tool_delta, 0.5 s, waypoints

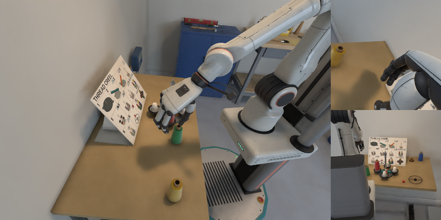R 69 473 445, -5 99 12, -88 1 -47, 52, tips 21 30 176, 34 103 178, 9 103 178, -14 57 94, -30 55 84. Base. Camera 666, 5 66 75, 100 -8 0

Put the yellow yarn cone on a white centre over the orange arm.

R669572524501513537500t500499500i500499500m500500500r500500500l500500500 B500500500
